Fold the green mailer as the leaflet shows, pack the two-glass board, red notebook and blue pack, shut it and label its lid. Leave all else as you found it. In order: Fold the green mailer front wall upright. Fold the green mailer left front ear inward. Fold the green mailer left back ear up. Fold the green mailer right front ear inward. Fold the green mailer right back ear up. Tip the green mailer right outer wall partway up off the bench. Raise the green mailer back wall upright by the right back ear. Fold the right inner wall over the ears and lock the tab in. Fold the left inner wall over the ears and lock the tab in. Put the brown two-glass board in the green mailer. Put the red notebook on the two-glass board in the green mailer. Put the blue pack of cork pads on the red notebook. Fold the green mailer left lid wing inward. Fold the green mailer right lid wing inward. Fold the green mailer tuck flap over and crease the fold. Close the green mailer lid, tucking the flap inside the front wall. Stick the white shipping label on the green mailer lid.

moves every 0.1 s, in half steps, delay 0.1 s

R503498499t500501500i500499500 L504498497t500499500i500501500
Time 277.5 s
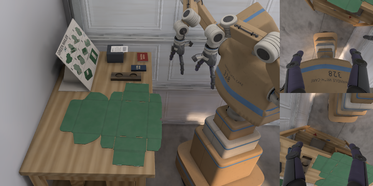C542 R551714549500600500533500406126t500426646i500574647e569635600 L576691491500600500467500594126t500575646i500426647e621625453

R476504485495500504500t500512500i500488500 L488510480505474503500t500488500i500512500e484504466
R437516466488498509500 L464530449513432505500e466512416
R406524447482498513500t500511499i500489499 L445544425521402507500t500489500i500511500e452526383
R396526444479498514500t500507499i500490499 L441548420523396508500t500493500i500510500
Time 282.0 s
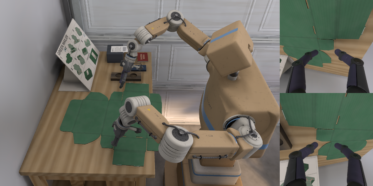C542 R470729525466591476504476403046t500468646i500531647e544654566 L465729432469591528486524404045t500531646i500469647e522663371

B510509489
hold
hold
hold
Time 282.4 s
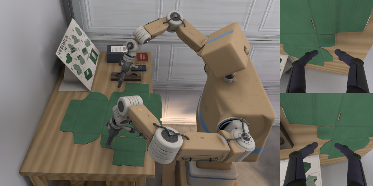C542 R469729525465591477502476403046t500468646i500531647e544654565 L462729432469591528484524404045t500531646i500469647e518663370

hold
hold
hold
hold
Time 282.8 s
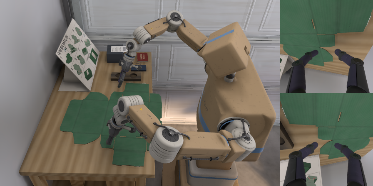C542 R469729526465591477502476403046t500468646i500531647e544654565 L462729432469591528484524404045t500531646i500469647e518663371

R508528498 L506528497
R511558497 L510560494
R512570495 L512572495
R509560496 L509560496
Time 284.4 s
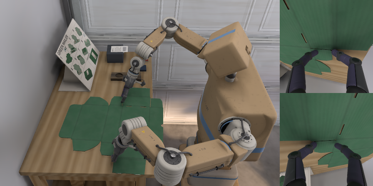C542 R473744509464591479501478402049t500465646i500531647e536660559 L467745420468590529483524404037t500523644i500469647e520674356

R505492482501502494500t500505501 L515484490493512501500t500521504e504478500
R507468470508504489500t500506500 L532460495487524502500t500521504
R520452442520506484500 L571446504479546505500t500514501
R535452419529508479500t500501499 L607442517470564509500t500495499
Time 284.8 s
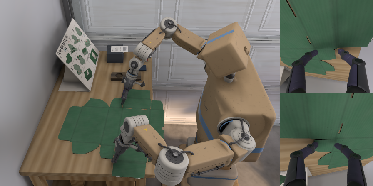C542 R475740503470594487498485401044t500470647i500531647e534656549 L473739419471592526467516407058t500544648i500469647e522668355

R540470404526508482500t500499499e481470349 L628450528465576511500t500489498e515424526
R534488403518508487500t500498500 L628460537462578511500t500488499e513416548
R526502405t500498500 L620476551462578511500t500494499e511416576
R523510406 L610492566463576510500e504432602
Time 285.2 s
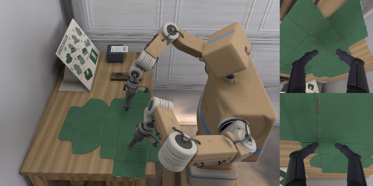C542 R482736484479598502492500400045t500469646i500531647e532652522 L498731426473595517423490436047t500533647i500469647e525652364

R520514408 L602508577463574510500
R520512413 L595516585463574510500t500499500
R514506444 L591522588466570509500
L584522584468564508500
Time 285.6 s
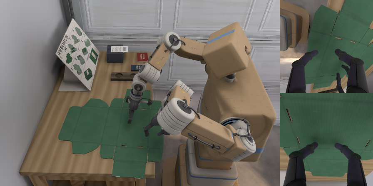C542 R485739467479598502492500400046t500468646i500531647e532655507 L517734442472596505405473487046t500531646i500469647e526644392

R502498501 L553514553481540506500
R501498503 L520506522495516502500
L504500502
L501498498501500498500
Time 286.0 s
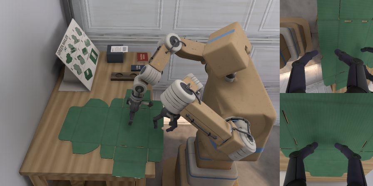C542 R485739467479598501492500400046t500468646i500531647e532655507 L524737449470595502405470507045t500531646i500469647e529644404

hold
hold
L503498499
hold
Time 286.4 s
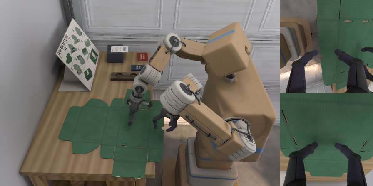C542 R485739467479598501492500400046t500468646i500531647e532655507 L524737449471596502405471507045t500531646i500469647e528644404

hold
R503498504
hold
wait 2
R504506500t500489500i500512500 L502524501
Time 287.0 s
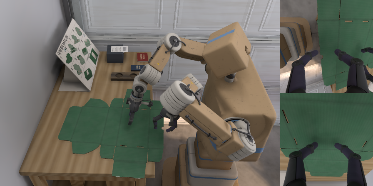C542 R485739467479598501492500400046t500468646i500531647e532655508 L524737449471596502405471507045t500531646i500469647e528644404

R504514502t500477500i500524500 L502552501500502500500
R505520503500502500500t500477500i500523500 L502560501e484538521
R505518503 L502546501
R506516501 L502524501
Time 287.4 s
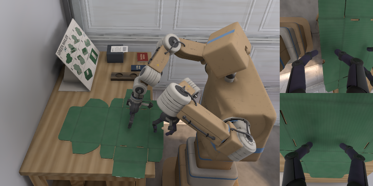C542 R485743467479598501491500400089t500446647i500552647e531657508 L524746449471596502405471508045t500531646i500469647e526650408

R504512502 L500508500
R502510501 L493502501
R500510500 L484502500
R500510500 L478502502
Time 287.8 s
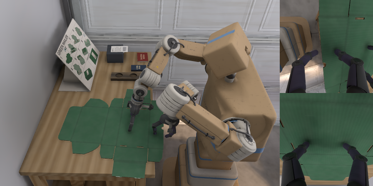C542 R486745468479598501491500400095t500443646i500555647e531659508 L523748449470595503405470508044t500529646i500469647e525651408

R502514501i500501500 L478502502t500503501
R502518501
R502522501i500502500 L494500499t500504501
Rt500501500 L496492500
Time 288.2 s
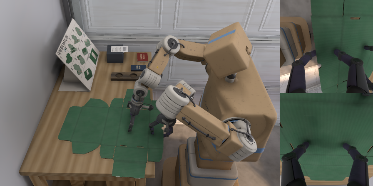C542 R486746467478598501491499400096t500443646i500555646e531659508 L520748449470595503405470508044t500529646i500469647e524651407

R502522501i500502501 L496480500t500504501
R502522501501500498500 L495470502t500501500
L492464498t500499500i500503499
Rt500502501i500503502 L476456485
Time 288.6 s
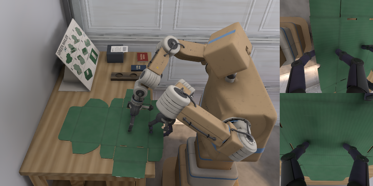C542 R486746467479598501491499400096t500443645i500555645e530659508 L519744449471596502405471508051t500533647i500466647e525649404

L460446469i500506499
L450442457i500509498
Rt500501501 L445446455i500511498
L438458460i500513498
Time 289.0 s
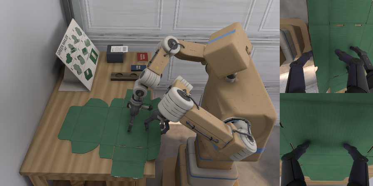C542 R485746468479598501490499400096t500444646i500556646e530660508 L511735444471596503405471508053t500532646i500462647e526644393

L430468465i500513498
Rt500501501 L423488479i500515498
L425506492i500515497e490514497
L445516497i500515497
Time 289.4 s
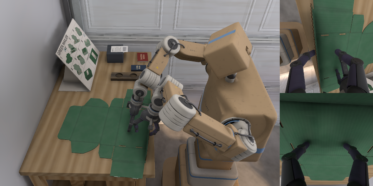C542 R485746467478598501490499401096t500444646i500556647e530660508 L497731438472596503404472508049t500532646i500466647e524645387

Rt500500501 L467518498
L479520500i500512498
L484518500
Rt500500501 L488512501
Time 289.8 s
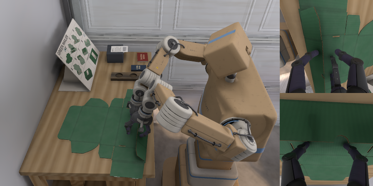C542 R485746467478598502490499401096t500444646i500556647e531659508 L491735438472596502404472508044t500532646i500472645e523648388

Li500508500
Li500507500
Rt500500501
L496506500500500504500i500507500
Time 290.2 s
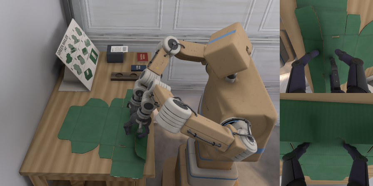C542 R485745467478598502490500401096t500444646i500556647e531660508 L490735438472596502404472508044t500532646i500471645e523648388

Li500506501
hold
L497500496502498501500i500505501
L505474478508488493500
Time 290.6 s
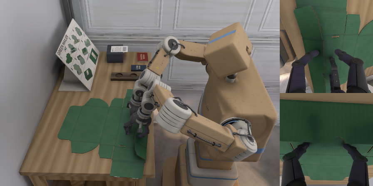C542 R485745467478598502490500401096t500444647i500556647e531660508 L490735438472596503404472508044t500532646i500471646e523648388

Rt500499500 L516448457517474484500i500504501
L530438439530452470500
L541446431539434457500i500502500
L547464437544426451500
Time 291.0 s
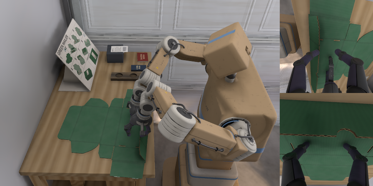C542 R485745467479598502490499401096t500444646i500556647e531659508 L494726429485598513403488481042t500532646i500473647e526648367

L554480445545424449500i500497499e532550365
L558492452546422448500i500495500
L557500458545424449500i500495500
L554512463546422448500i500497500
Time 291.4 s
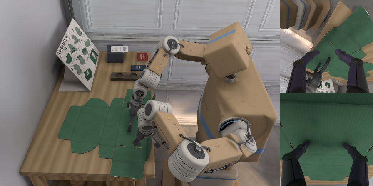C542 R485745467478598501490499401096t500443646i500555647e530659508 L505722419503591542429532437044t500532646i500471647e535661340

L548524474545424449500
L539542487546424448500
L526552498544428451500
L486538509529454468500
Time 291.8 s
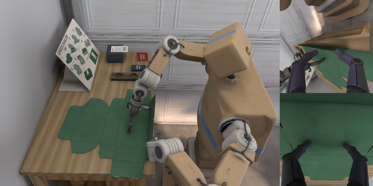C542 R485745467478598501490499401096t500443646i500555647e530659508 L514728415501571571486570430046t500532646i500469647e551679322

Ri500503500 L445514518e475506514
Ri500504500 L425500530503502499500e440486536
L426498537499510502500
L443498551499518502500
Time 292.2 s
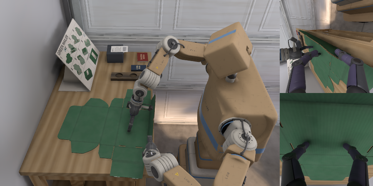C542 R485746467479598502490500401096t500443646i500556646e531660508 L503732419499564577501577436046t500532646i500469647e542679327

Rt500500501 L460496567499520502500
L482498579502514501500t500499499
L504500582502506501500
Ri500504501 L528500574500504500500
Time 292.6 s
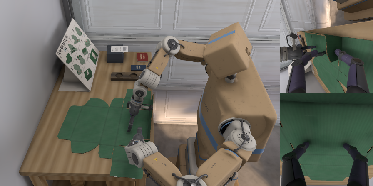C542 R485746467479598502490500401096t500443646i500556646e531659508 L496731432508564576494577436046t500532646i500469647e529678340

L544496562499508502500
L550498543500508500500
Rt500501500 L546498529502508501500
Rt500500499 L529498513
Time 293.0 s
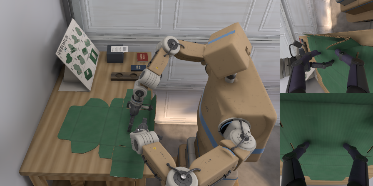C542 R485745467479598502490500401096t500444646i500556647e531659508 L504731444512565575490576436046t500532646i500469647e526679343

hold
hold
Rt500500501 Lt500499501
hold
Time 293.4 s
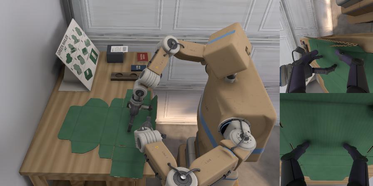C542 R485746467478598501490499401096t500443645i500556646e530659509 L507731445513564576489577437046t500531646i500469647e527679343

hold
hold
Rt500500501 L501500503
Lt500501500
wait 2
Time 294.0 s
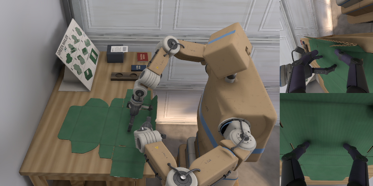C542 R485746467479598501490499401096t500443646i500556647e531659508 L507732445513564576489577437045t500531646i500469647e526679343

Rt500500501 L477484483500494500500
L456466460500486500500e519480478
L453448440500488500500e528468469
L460442435500494500500
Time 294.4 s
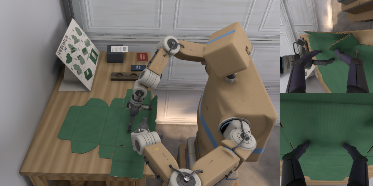C542 R485745467478598502490499401096t500443646i500556647e530659508 L500726437508564577493577437046t500531646i500469647e530676339

L440454434498494499500
L412472439498490499500
L396496444500488500500
L397516451499488502500
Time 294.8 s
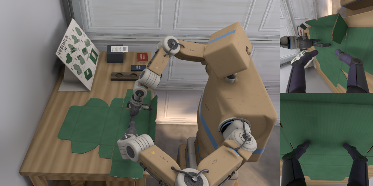C542 R485745467479598502490499401096t500443646i500556647e531659508 L483720424504564577497577436046t500531646i500469647e531672340

Ri500505500 L400538458499488502500
L409554467499488502500
L409566471497488501500
L418562474497488501500
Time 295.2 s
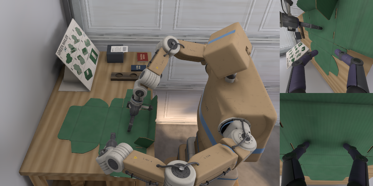C542 R485745467479598502490500401096t500443646i500556646e531659508 L464730416498564577502577436046t500531646i500469647e523675349

L445542484
hold
L499502502499498502500
hold
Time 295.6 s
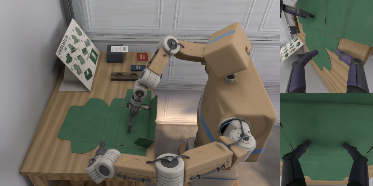C542 R485745467479598502490500401096t500444646i500556646e531659508 L456735414495564577504577436046t500531646i500469647e520678355

L503502504
Ri500505501 L501516507
L501528512
L502532513
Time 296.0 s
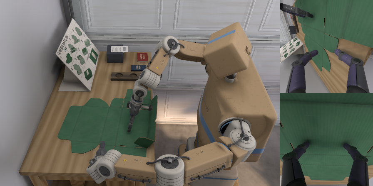C542 R485745467479598502490500401096t500444646i500556647e531659508 L456738415495564577504577436046t500531646i500469647e519680355

Rt500500499 L503526511
L503514515
L504506522t500502500
Rt500500501i500505500 L505502521t500504501
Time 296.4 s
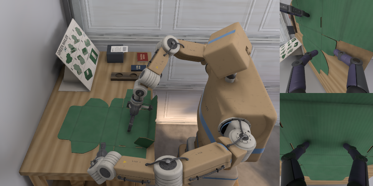C542 R485746467478598501490499401096t500443645i500556647e530659509 L456742417494564576504577436042t500528645i500469647e519682356

L504500514t500505501
L505492512t500505501
Rt500501501 L505478512
Rt500501501 L506466514t500503501
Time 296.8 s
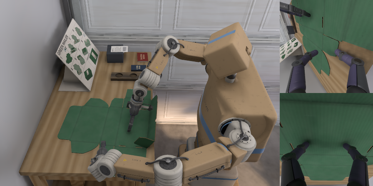C542 R485746467479598501490499401096t500443646i500556647e530659509 L456740418494565576504576435049t500535646i500469647e519681356

L504456518
L506452526t500496500
L507450538t500493500
L508454552t500490500
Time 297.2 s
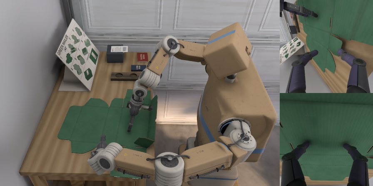C542 R485746467479598502490499401096t500443646i500556646e530659509 L457731421494565576504576435054t500540647i500469647e519676357

Rt500501501i500506500 L511462567t500488499
L512482579t500489499e490496519
L511502581e489510524
Rt500502501 L510520574501500498500e487516529
